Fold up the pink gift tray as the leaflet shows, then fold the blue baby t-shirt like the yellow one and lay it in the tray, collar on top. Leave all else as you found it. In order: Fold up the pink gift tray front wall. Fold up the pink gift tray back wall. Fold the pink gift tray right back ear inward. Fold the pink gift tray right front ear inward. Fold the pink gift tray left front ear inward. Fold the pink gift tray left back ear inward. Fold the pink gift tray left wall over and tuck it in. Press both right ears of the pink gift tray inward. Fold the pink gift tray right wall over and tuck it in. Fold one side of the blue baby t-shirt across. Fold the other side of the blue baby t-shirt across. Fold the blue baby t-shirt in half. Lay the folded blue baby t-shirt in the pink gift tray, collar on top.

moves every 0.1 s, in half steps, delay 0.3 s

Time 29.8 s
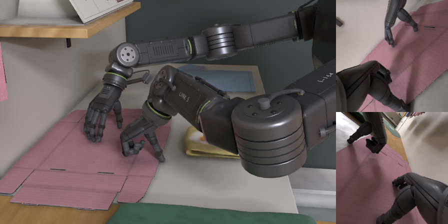C522 R457607478499600498452497412081t513492603i518589604m503590605r489590602l476588586e534560531 L478609444507600498598493481032t516512603i517471561m505463562r492466555l482467550e531560371

L503490500504500521500t504486504
L504488501505500524500
L504488501507500528500t504488503
L506488502505500529500t504489502
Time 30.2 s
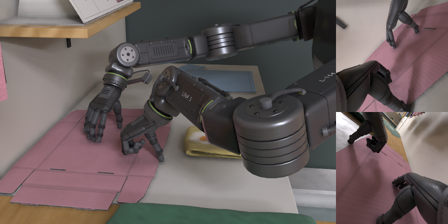C522 R457607478498600498452497412081t513492603i518589604m503590605r489590602l476588586e534560531 L478608444499600500598501480030t519510603i517471561m505463562r492466555l482467550e532560369

L506490499506500532500t504490502
L507490500506500532500t504492501
L508490499507500530500
L508488499507500530500t502494501
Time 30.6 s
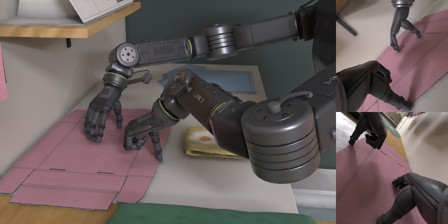C522 R457607478499600498452497412081t513493603i518589604m503590605r489590602l476588586e534560531 L479605444483598503597517481023t522503605i517471561m505463562r492466555l482467550e535561367

Rt500501501m501498501 L509488502507500530500
L509488502506500532500t502495501
R503508502 L510488500507500530500
L508488499505500529500t502494501
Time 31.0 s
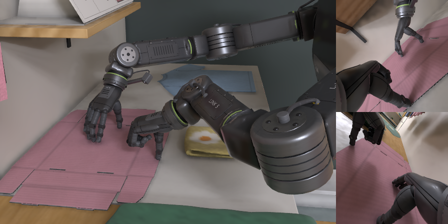C522 R457607478499600498452497412081t513493603i518589604m503590605r489590602l476588586e534560531 L479603444469595507593532481023t523503605i517471561m505463562r492466555l482467550e538564364

Rt500501500 L508490499505498526500
L507492500505498524500t497495501
L507494500504500521500t489497500
Rt500501500m500498500 L506496499t486498500
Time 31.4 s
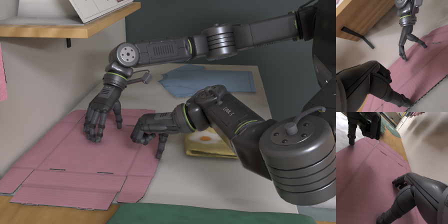C522 R457607478499600498452497412081t513493603i518589604m503589606r489590602l476588586e534560530 L480601444453588510586548482020t524500606i517471561m505463562r492466555l482467550e541567362

Lt489498500
Lt494499500
hold
hold
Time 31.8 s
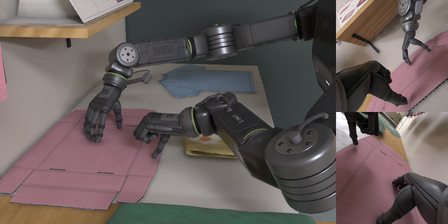C522 R457607478499600498452498412081t513493603i518589604m503589605r489590602l476588586e534560530 L481600444444582511580557484017t511496606i517471561m505463562r492466555l482467550e542568361

Lt499500500
hold
Rm500499501
Rt501501500
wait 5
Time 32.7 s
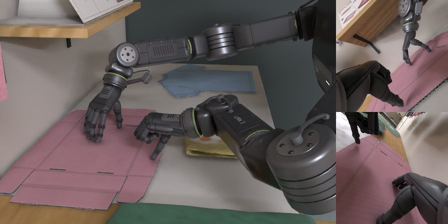C522 R457607478498600498452497412081t513493603i518589604m503590605r489590602l476588586e534560530 L481600444444582511580557484016t508496606i517471561m505463562r492466555l482467550e542568361

hold
hold
hold
hold
hold
hold
hold
hold
hold
hold
Rm500499501
hold
hold
L502500501
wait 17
L500498503498500496500t502495499i501489519
L500498503499500492500t504495494i498464532e489488504
L498498503498500486500t504503493i499459535
L498498503498500483500t502511498i497462526
L498498503495500481500t501518501i495469512
L498496503495500481500t501514502i497481504
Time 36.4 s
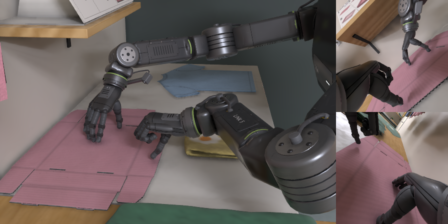C522 R457607478498600498452497412081t513493603i518589604m503590605r489590602l476588586e534561530 L481600444446584511582555483020t512491604i519452587m505463562r492466555l482467550e541567362

L498498503494500478500i498489499
L496498505497500478500t499503500i499497499
L498500503495500476500
L498500503495500476500t499501500
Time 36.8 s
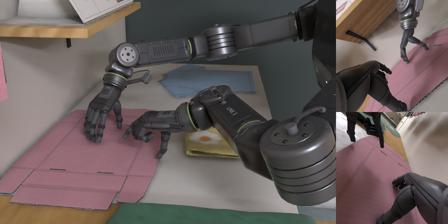C522 R457607478498600498452497412081t513493603i518589604m503590605r489590602l476588586e534561531 L481600444455589509587545482058t513508603i513412604m505463562r492466555l482467550e539565363

L499502502495500476500
L499504502495500476500
L499508502494500478500
L499510502496500479500
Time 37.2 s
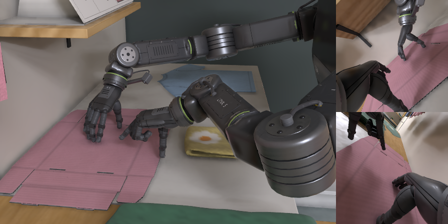C522 R457607478498600498452497412081t513493603i518589604m503590605r489590602l476588586e534561531 L481601445469595506593531481061t512511603i513411604m505463562r492466555l482467550e537563364

L499512502496500479500
L499512502496500482500
L499512502496500482500
L499510502497500485500
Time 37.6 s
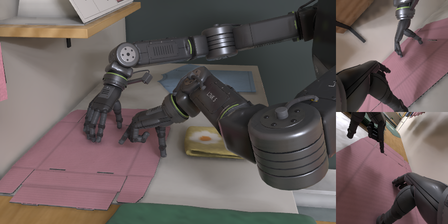C522 R457607478498600498452497412081t513493603i518589604m503590605r489590602l476588586e534561531 L481602445480598504596520481061t512511603i512411604m505463562r492466555l482467550e535561366

hold
hold
hold
hold
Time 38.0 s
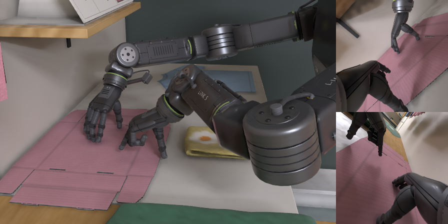C522 R457607478498600498452497412081t513493603i518589604m503590605r489590602l476588586e534561531 L481604445490599502598510480061t512511603i512411604m505463562r492466555l482467550e534561368

L500506500500500497500
L499512502498500496500
L499514502499500494500e495498506
L499514502499500494500
L497510500
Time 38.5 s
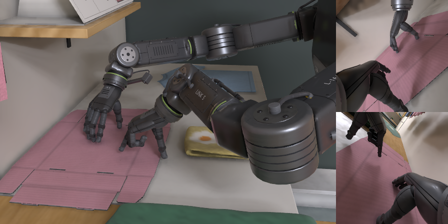C522 R457607478498600498452497412081t513493603i518589604m503590605r489590602l476588586e534561531 L481605445492600502598508480061t512511603i512411604m505463562r492466555l482467550e533561368

L496508502
L496504502
L495502504
L494502501
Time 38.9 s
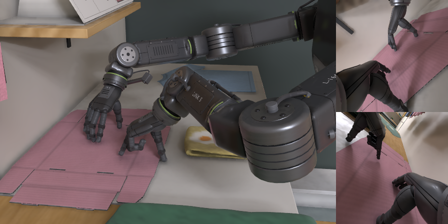C522 R457607478498600498452497412081t513493603i518589604m503590605r489590602l476588586e534560531 L480607445495600501598505480061t512511603i512411604m505463562r492466555l482467550e533561369

L494500501
L494500501
Rm499499500 L496500502t501498501
hold
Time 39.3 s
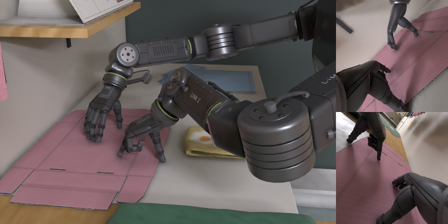C522 R457607478498600498452497412081t513493603i518589604m503590605r489590602l476588586e534560531 L479608445495600501598505480062t512512603i512411604m505463562r492466555l482467550e533561369

L499500502
Lt501497501
hold
Rm500499501
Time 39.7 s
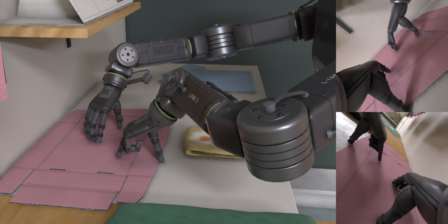C522 R457607478499600498453498412081t513493603i518589604m503590605r489590602l476588586e534560530 L479608445495600501598505480062t513512603i512411604m505463562r492466555l482467550e532561369

Rt502501500 Lt500496501
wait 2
Lt500495502
Rm500498501 Lt501495502
L499500502
L497500500
L496500502500500503500t501495502
